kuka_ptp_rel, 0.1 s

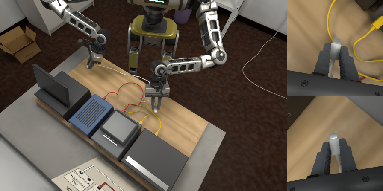R joints 98 63 -125 136 -127 92 -37, 330 -321 75, 22 -45 -87, -90 -44 1, 17. L joints 63 22 -75 95 36 -89 76, 529 72 75, 49 8 -87, 16 -99 -1, 17. Torso joints 407. Base. Camera 932 30 889, -49 -3 -87, -14 99 5

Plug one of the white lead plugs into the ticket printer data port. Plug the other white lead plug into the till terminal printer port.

R: PTP_REL {A1 0.77, A2 1.25, A3 -0.52, A4 -0.32, A5 -2.01, A6 -2.90, A7 -6.60}
R: GRIP(0.0)
L: PTP_REL {A1 0.28, A2 -0.94, A3 -0.28, A4 -0.87, A5 1.35, A6 3.22, A7 -5.19}
L: GRIP(0.0)
